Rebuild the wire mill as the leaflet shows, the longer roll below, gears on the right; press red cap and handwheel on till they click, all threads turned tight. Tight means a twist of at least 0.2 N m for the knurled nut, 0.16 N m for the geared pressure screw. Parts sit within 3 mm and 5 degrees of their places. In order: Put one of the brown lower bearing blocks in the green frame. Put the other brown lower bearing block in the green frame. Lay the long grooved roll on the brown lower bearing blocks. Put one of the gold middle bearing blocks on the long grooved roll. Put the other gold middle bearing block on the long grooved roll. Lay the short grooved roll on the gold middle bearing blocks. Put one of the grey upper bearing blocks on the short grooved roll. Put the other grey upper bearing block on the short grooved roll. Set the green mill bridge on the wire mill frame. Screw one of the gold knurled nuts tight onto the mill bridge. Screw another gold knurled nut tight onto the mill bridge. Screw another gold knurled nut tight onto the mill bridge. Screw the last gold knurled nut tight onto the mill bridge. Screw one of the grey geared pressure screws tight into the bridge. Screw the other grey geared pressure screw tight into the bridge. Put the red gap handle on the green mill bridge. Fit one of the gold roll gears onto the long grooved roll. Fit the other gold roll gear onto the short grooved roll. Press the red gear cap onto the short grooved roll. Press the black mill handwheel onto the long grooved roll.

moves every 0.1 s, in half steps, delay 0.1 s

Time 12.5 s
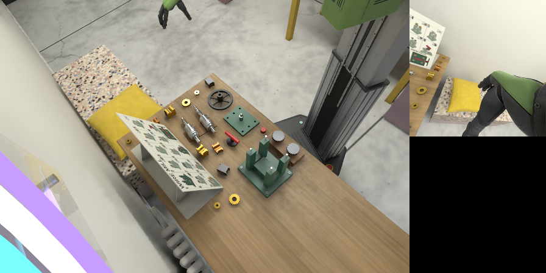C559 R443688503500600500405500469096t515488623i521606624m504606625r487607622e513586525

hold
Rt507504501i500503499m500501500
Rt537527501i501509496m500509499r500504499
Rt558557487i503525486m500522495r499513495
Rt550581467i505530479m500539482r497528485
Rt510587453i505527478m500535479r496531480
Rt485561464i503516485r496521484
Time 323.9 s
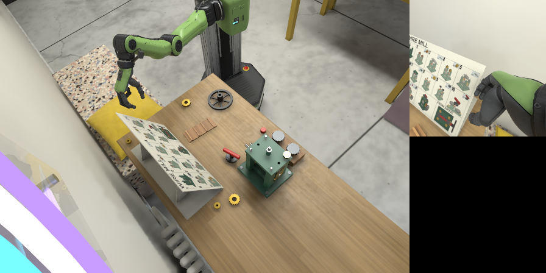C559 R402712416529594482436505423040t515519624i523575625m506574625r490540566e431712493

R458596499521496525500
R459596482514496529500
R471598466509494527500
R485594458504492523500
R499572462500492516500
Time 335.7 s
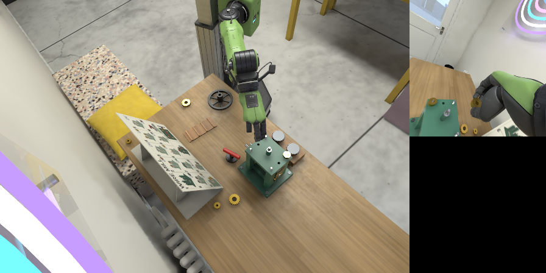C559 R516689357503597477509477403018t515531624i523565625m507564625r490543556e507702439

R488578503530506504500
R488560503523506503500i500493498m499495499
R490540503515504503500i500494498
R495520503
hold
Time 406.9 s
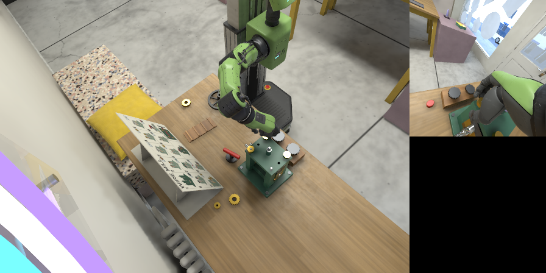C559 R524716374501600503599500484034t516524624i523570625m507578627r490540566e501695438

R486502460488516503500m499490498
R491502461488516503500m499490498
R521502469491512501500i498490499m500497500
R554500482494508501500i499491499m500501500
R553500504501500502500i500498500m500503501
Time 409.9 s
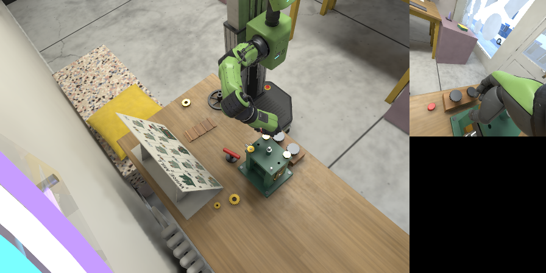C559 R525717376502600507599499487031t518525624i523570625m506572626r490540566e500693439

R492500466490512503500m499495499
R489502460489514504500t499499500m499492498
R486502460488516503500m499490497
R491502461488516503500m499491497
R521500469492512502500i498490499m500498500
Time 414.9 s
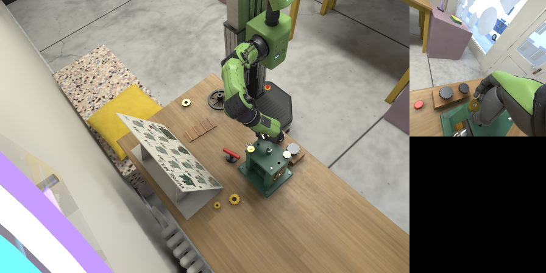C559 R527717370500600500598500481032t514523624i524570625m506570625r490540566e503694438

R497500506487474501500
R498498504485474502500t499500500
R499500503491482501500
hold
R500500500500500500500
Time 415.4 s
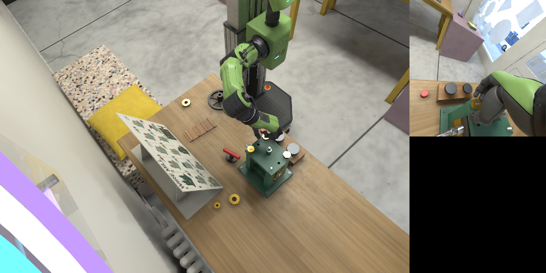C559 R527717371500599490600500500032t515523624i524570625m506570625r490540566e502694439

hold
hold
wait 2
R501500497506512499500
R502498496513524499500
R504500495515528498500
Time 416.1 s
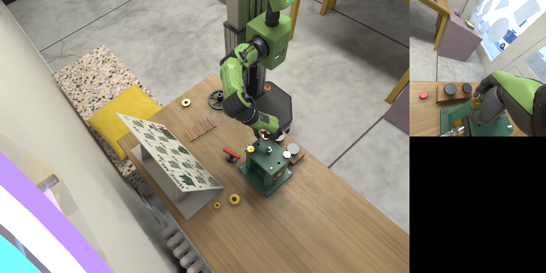C559 R527717371500600493600500494032t515523624i524570625m506570625r490540566e502694439

R505500497515526498500
R502500499511516498500
hold
hold
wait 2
R505498501500498500500
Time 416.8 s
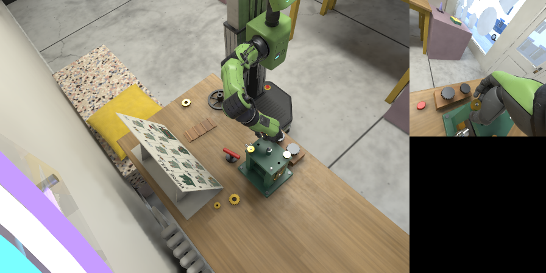C559 R527717371500600502598500479032t515523624i524570625m506570625r490540566e503695438

R511498507500496500500
R514500513502494499500
R508500518504492500500
R485500525508490498500
R464500526510490497500
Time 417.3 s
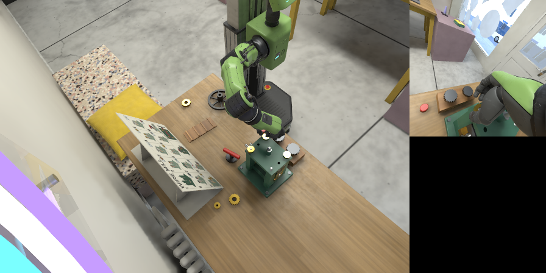C559 R529717374500600504599500484032t515523624i524570625m506570625r490540566e502693439

R465500504503498498500
R482500481495506503500
R492500466490512503500
R490504455488516503500m498494498
R486506455489516502500m497490497
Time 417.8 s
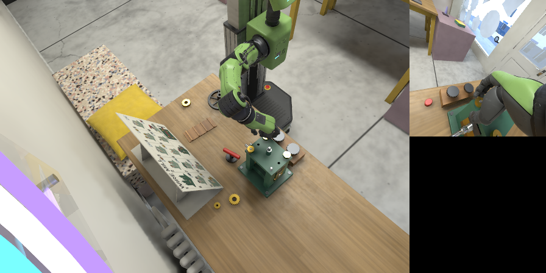C559 R524716372500600502598500482037t515523624i524571625m508579627r490540566e502696437

R490502459488516503500m498489497
R520502467492512502500i497490499m500495499
R552500479494508501500i497490499m501501501
R552500502500500500500i499497500
R528504521507492500500i500501500
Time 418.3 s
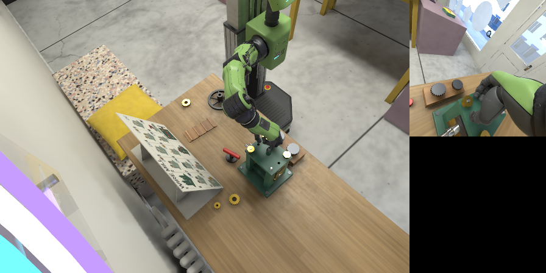C559 R528717365499600495596500473030t515523624i523568625m506568625r490540566e505696436

R492500530508488498500m500501500
R476498530508488498500t504501500
R481496523500484500500t506502500
R491498512491478501500t502501500
R497500506487474501500
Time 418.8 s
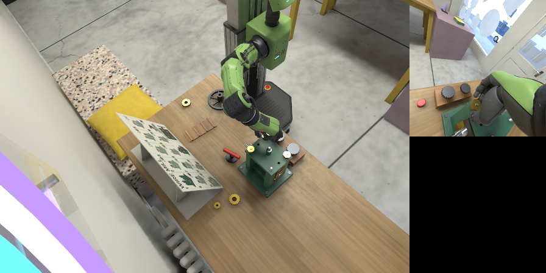C559 R527717371500600498599500485032t516523624i523570625m506570625r490540566e503694438

R498500504487474501500
R499500503491484501500t499500500
hold
R500500500500498500500
hold
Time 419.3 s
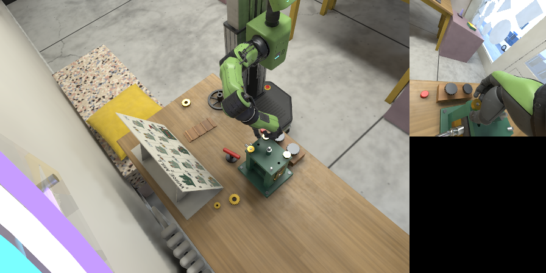C559 R527717371500599490600500500032t515523624i523570625m506570625r490540566e502694439

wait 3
Rt500505500i500496500m500495500
hold
Ri500496500
Rt500504500i500496500m500501500
Rt500504500i500496500m500501500
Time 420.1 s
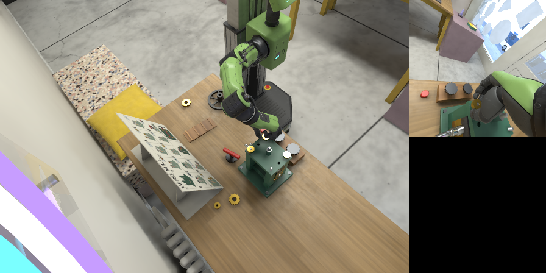C559 R527717371500599490600500500024t515528624i523566625m506567625r490540566e502694439

Rt500504500i500496500
Rt500499500i500501500m500499500
Rt501508498i499496499m500495499r500500499
Rt502515495i499493498m500492497r500500497
Rt502519493i499491497m499491496
R500500500503504501500t502520493i499490497m499490496r500500497
R502500499509514499500t502519493r500500497
R503500498513520499500t502521492i498490496m500489496
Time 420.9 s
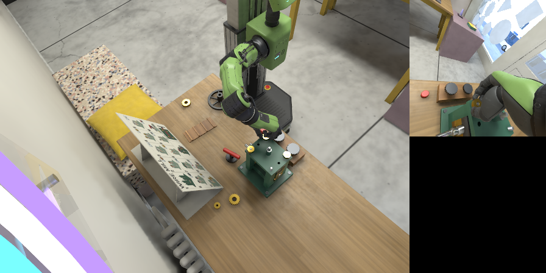C559 R526717371500600491600500499017t515533624i524562625m506566625r490540563e502694439

R501500497513520499500t503525490i498489496m500487495r500500497
R502500496513520499500t505527488i498488495m500486494r500501497
R502500496512522497500
R501500497512522497500r500501498
R501500497512522497500t507527489r500501498
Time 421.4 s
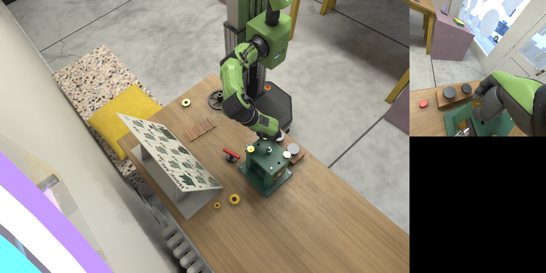C559 R527717371501600503598500481016t513533623i524561624m506566624r490541558e502694438

R501500497512522497500
R501500497511522496500
R500500496511522496500t510527489i497489496r500501499
R500500496511522496500
R500500496513524495500
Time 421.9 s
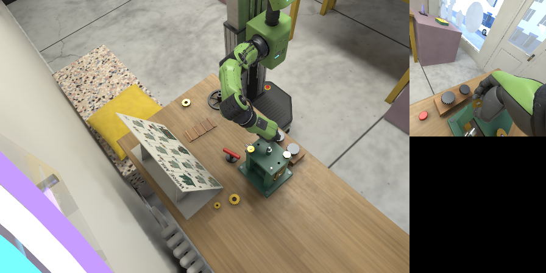C559 R526717371506599514593500462015t510533623i525561624m507566625r490542556e501695437

R500500496512524493500t512527489
R500502496512524493500
R499502494514524492500t513527488i497488495m499485494
R498502492511518491500t506527488i497488495m499483494
R494500494
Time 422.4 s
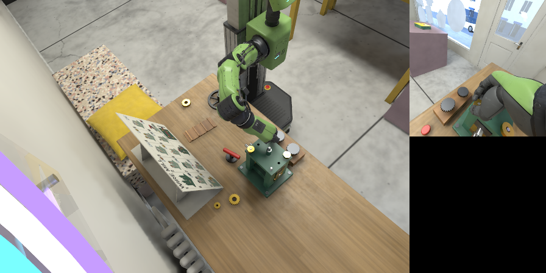C559 R527717372515596524583501445013t518535623i524558624m507566624r490543555e499696438

R496500493502504499500
Rt503526489
hold
R498502497500500500500
hold
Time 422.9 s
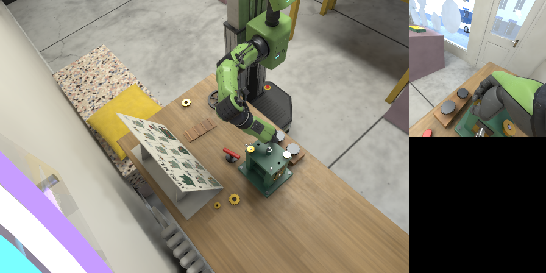C559 R527717372518595525582500442013t517534623i524558624m507566624r490543555e499696438

hold
hold
R499502498500500500500
Rt503527488i498490496
hold
hold
R499502498500500500500
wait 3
Rt501522491i498493497m499487496
Rt500509498i499497499m500495499
Rt500499500i500501500m500501500
R499502498t501498500i500502500m500502500
Rt501497500i500503500m500503500
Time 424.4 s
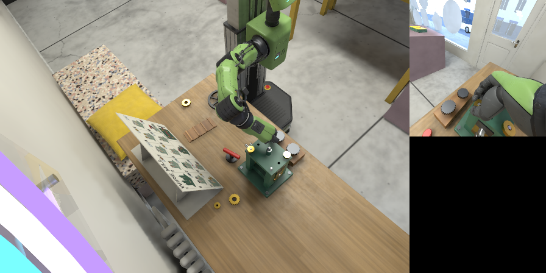C559 R527717372517595525582500443016t517532624i524560624m507568624r490543555e498696438

Rt500497500i500504500m500504501
Rt499491500i500510500m500509501r500498504
Ri500511500m500510501r500497506
Rt499493500i500508500m500510501r500497507
Ri500502501m500508502r500499506
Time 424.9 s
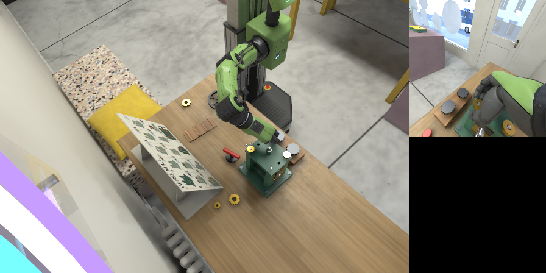C559 R527717372518595525582500443036t516523624i524572624m507576624r490540561e498696438

R502502499498498501500i500500501
R501502497490486506500t499500501m499505502r500501503
R501502497479470512500
R503502501476460514500
R502502503475458512500
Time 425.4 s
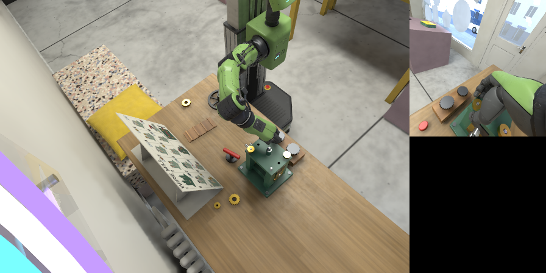C559 R527717371508599515591499458039t515522625i524572625m506580626r490540566e501695438

R502502503476458510500m500501501
R502502503474458508500m501500500
R500502504475458505500
R499500505477460504500m501499500
R500500504485474502500m500497500
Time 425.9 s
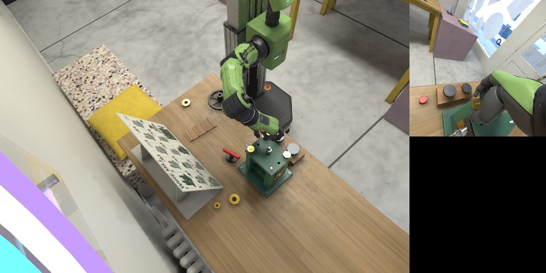C559 R526717371500600495600500492039t515522625i524572625m506580626r490540566e502694438

Rm500494500
Rm500493500
R498500501
hold
R500500500500500500500
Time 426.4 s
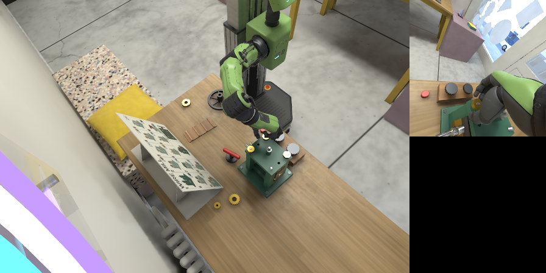C559 R526717371500600490600500500035t515522625i524572625m507572626r490540566e502694439

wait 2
Rt500504500i500496500m500495500
Rt500506500i500495500m500494500
Rt500506500i500495500m500493500
Rt500506499i500494500m500493499
Rt500505500i500495500m500498499
Rt500505500i500494500
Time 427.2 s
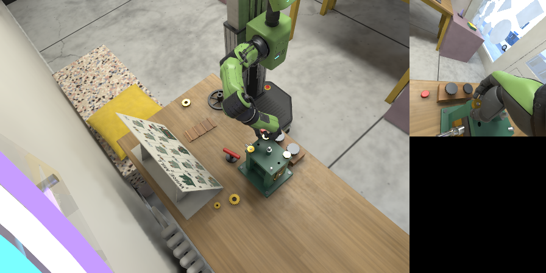C559 R527717371500600490600500500021t515529624i524565626m507566626r490540566e502694439

Rt500499500i500494500
Rt500505498i499497499m500495498
Rt501516494i498492497m499489496r500500498
Rt503528489i497488495m499485494r500500497
Rt503526490
R500498500504508500500t503528489i498486495m499484494r500500497
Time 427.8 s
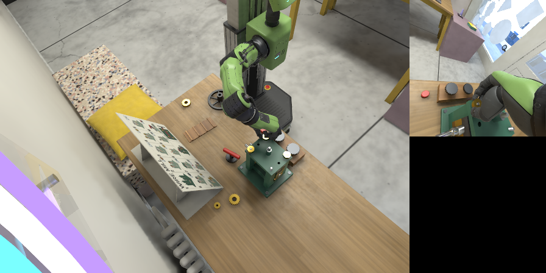C559 R527717371500600491600500500016t515532624i524561625m506566625r490540564e502694439

R501498497511518498500t504529488i498486494m499483493r500500497
R501498497513522499500
R501498497513524499500i497487495r500500497
R501498497513524499500
R501498497512524497500
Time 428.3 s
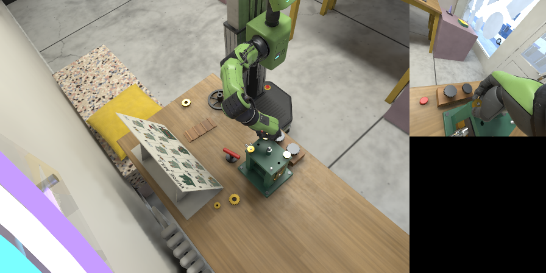C559 R527717371500600499599500486016t513532624i524560625m506566626r490540560e502694438

R500498496512524497500r500501498
R498500497514524496500
R498500497513524495500t509529488r500501498
R498500497513524495500
R497500495513524495500t512530487r500501499
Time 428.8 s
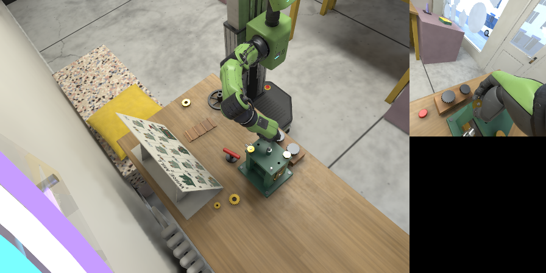C559 R527717372504599511594500466015t510533624i524559625m506566625r490542557e502695438

R497502495515524494500
R497502495510516497500
Rt515530487m499483493r500501500
hold
Rt517530487m499482493
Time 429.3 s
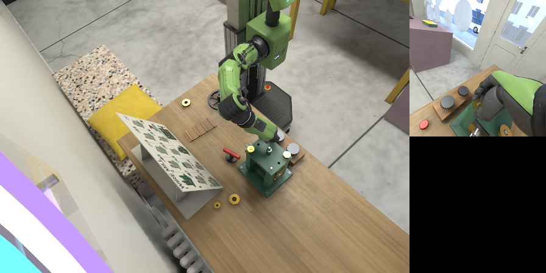C559 R527717372510598519588500453015t508533623i524559625m506566625r490543556e501696438

R499502498500500500500
hold
hold
Rt504526488i497487494m500480492
Rt494518492i498488496m500483494
Rt492511495i499489496
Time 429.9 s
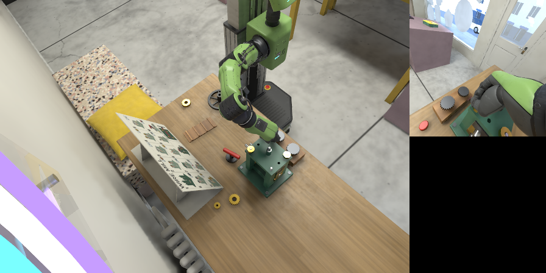C559 R528717372510598519588500453000t527550618i523557624m506563625r490543556e501695438

Ri499488496
Rt493509495i498490496
Rt493497501i499499499m500493497r500498503
Rt490479505i500510501m500504500r500497507
Rt489471505i501516501m500509500r500499507
Rt487468506m500509500r500499506
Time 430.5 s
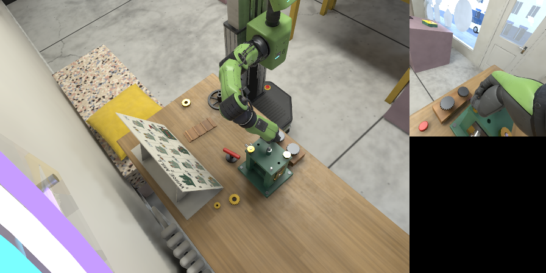C559 R528716372510598519588500453002t526547618i523563625m506565625r490541561e501695438

Rt487471503i500507500m500507500r500500504
Rt496491501m500502500
R505500501t500501500m500502501r500500501
Rt502506500
Rt502505500i500499500
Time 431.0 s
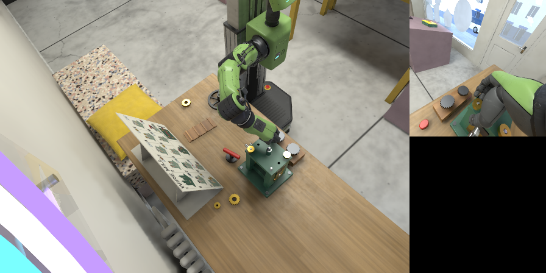C559 R527717371510598519588500453040t513518624i523573625m506572625r490541566e500696438

hold
hold
R500500500
R497494499m500501501e500494500
R499484498e500484500
R500472500e500472500
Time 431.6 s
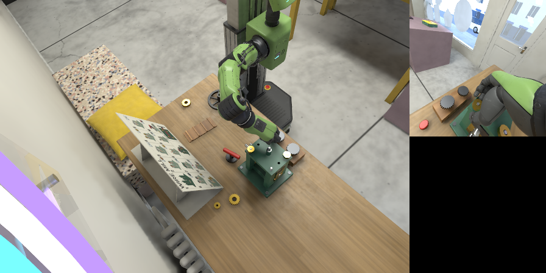C559 R527716371510598519588500453036t515522624i523572625m506573625r490541566e501695438

R501462502m500499500e500464500
R500454500e503458501
R500446500e503454501
R500446500e503452501
R502448499e503454501
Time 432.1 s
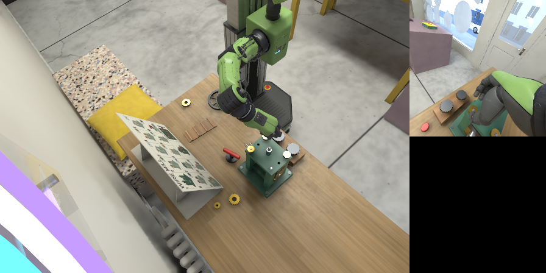C559 R527706371510598519588500453036t515521624i523572625m506572626r490541566e501685438

R502454499e500456500
R502452499e500456500
R499452498e500456500
R499454498e500456500
R500456500e500456500
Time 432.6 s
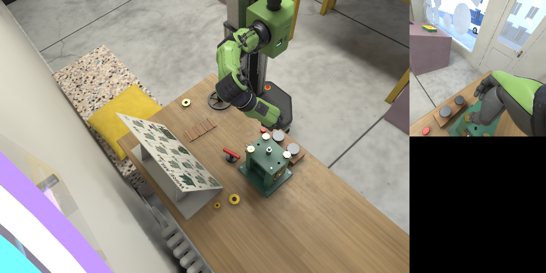C559 R527692371510598518588500452036t515521624i523572625m506572626r490541566e501672438

R502456499e500456500
R502452499e500454500
R500452500e500454500
R500450500e500454500
R499452498e500456500
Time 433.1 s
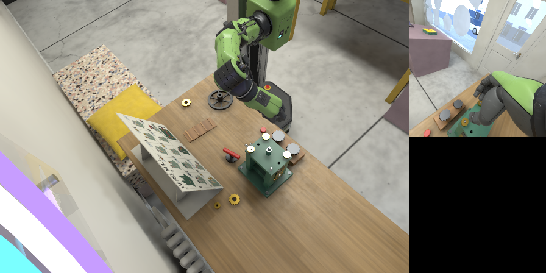C559 R527680372510598518588500453036t515521624i523572625m506572626r490541566e501660438

R501452497e500456500
R502454499e500456500
R502454499e500456500
R502454499e500456500
R500458500e498456501
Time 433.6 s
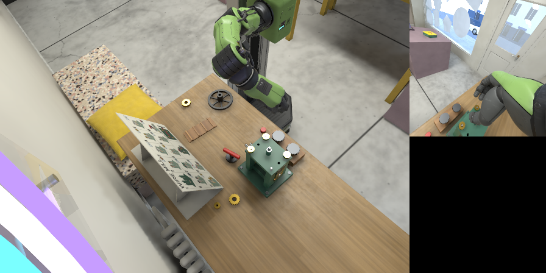C559 R527668371510598518588500452036t515521624i523572625m506572626r490541566e501647438

R500466500e497458499
R499476498e497470499
R500486500e500484500
hold
hold
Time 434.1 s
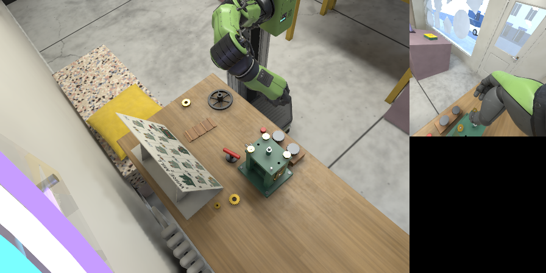C559 R527660371510598519588500453036t515521624i523572625m506572626r490541566e500638438

hold
R500490500e500490500
R500480500e500480500
R500470500e500470500
R501462502e500462500
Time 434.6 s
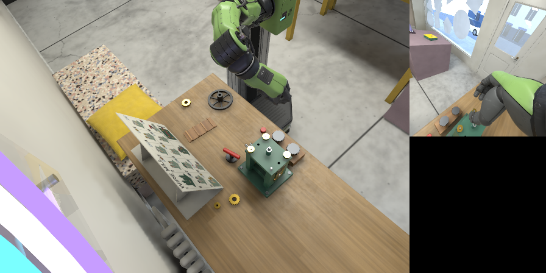C559 R527656371510598519588500453036t515521624i523572625m506572626r490541566e501635438

R501454502e501458502
R500446500e503454501
R502446499e503454501
R502450499e503454501
R502452499e500456500
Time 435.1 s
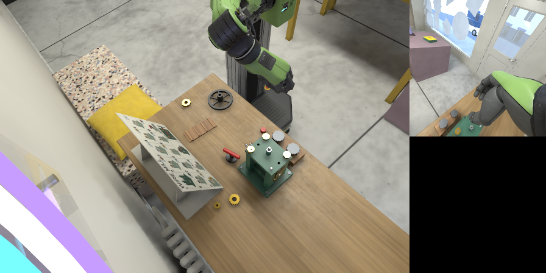C559 R527644371510598518588500452036t515521624i523572625m506572626r490541566e501625438

R499454498e500456500
R500454500e500456500
R500454500e500456500
R502450499e500454500
R502452499e500454500
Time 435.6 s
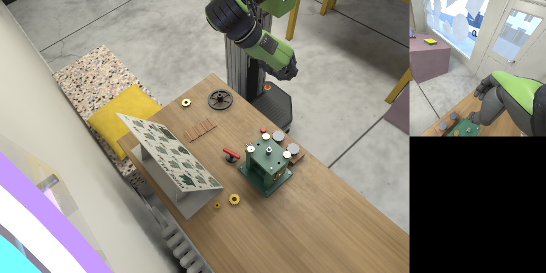C559 R527632372510598518588500453036t515521624i523572625m506572626r490541566e501613438

R502454499e500456500
R499454498e500456500
R499452498e500456500
R500452500e500454500
R502454499e500454500
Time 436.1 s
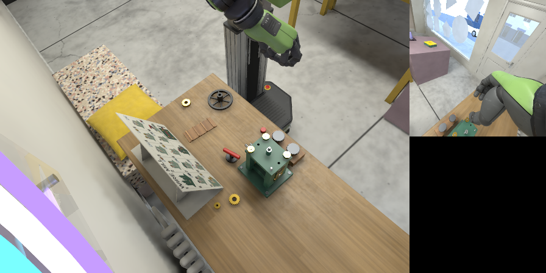C559 R526618371510598518588500452036t515521624i523572625m506572626r490541566e501598438

R502454499e500456500
R502452499e500454500
R500452500e500454500
R500456500e500456500
R500466500e497458499
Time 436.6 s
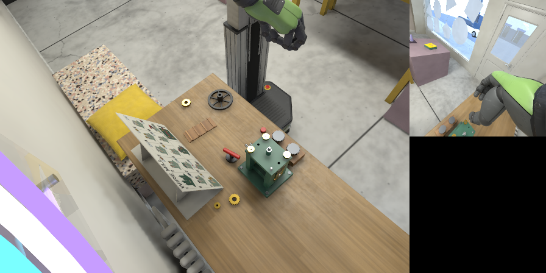C559 R527606371510598518588500453036t515521624i523572625m506572626r490541566e501585438

R502478499e497470499
R500488500e500486500
R500496500e500496500
hold
hold
hold
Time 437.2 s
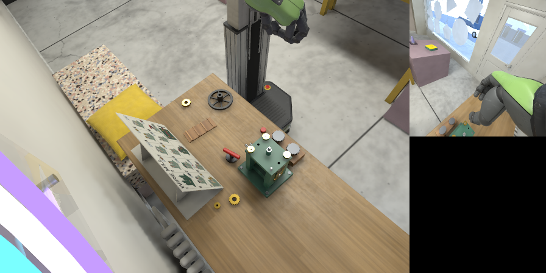C559 R527603371510598519588500453036t515521624i523572625m506572626r490541566e500581438

B502500500
B506500500
B513500500
B521500500
B529500501
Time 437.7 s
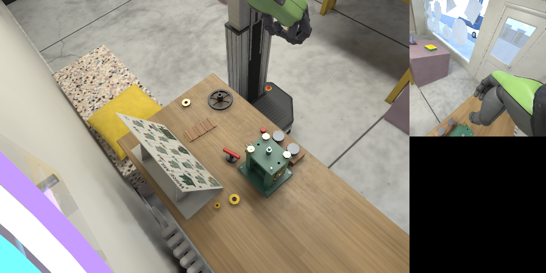C559 R528602369510598519588500453036t515521624i523572625m506572626r490541566e502581436

B536500501
B542500501
B547500501
B553500501
B558500500
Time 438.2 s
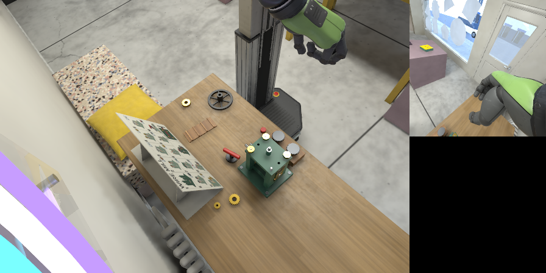C559 R543602352510598519588500453036t515521624i523572625m506572626r490541566e515581420

B562500500
B566500501
B569500501
B571500501
B573500501
